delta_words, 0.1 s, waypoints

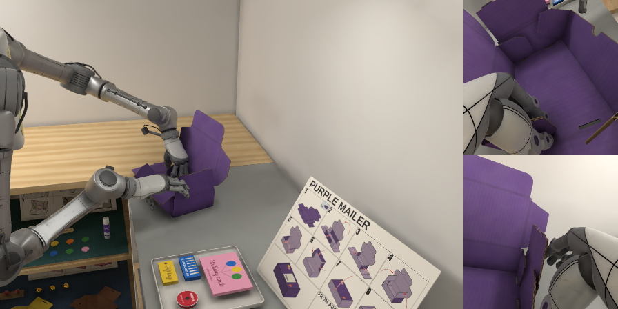R -176 732 1230, 35 81 47, 88 -46 13, 99, tips 9 -7 134, 25 109 135, 6 109 135, -11 109 131. L -196 800 1477, -14 99 0, -66 -9 75, 0, tips 17 -39 134, 25 -52 134, 6 -54 133, -11 -57 130. Base. Camera 817, 1 43 91, 100 -3 0

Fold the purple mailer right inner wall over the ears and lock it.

R right 30 away 25 tipaway 0 close 1t500501500i501499501m500500500r500500500 L left 2 down 14 away 2 tipleft 2t501483494i498506497m500500500r499499501 B500501500
